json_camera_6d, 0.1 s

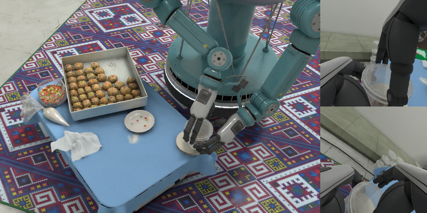R 122 67 1009, -3 71 71, -56 58 -59, 96, tips 15 -10 124, 22 104 125, 4 104 125. L 131 97 1038, -76 25 60, 31 -68 67, 67, tips 15 -6 124, 22 -89 125, 4 -87 125. Camera 851, 2 -70 -72
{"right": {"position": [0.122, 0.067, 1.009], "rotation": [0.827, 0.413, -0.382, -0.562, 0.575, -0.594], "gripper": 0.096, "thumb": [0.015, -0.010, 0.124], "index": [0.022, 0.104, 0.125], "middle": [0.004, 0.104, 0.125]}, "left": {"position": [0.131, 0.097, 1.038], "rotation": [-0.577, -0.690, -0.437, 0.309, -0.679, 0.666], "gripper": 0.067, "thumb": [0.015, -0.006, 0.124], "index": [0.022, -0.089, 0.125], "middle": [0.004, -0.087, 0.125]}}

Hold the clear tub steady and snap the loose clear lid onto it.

{"right": {"position": [0.121, 0.067, 1.009], "rotation": [0.826, 0.413, -0.382, -0.562, 0.575, -0.594], "gripper": 0.075, "thumb": [0.015, 0.003, 0.124], "index": [0.021, 0.090, 0.126], "middle": [0.004, 0.091, 0.125]}, "left": {"position": [0.131, 0.097, 1.038], "rotation": [-0.576, -0.691, -0.437, 0.309, -0.679, 0.666], "gripper": 0.052, "thumb": [0.016, -0.015, 0.124], "index": [0.022, -0.081, 0.125], "middle": [0.004, -0.086, 0.125]}}
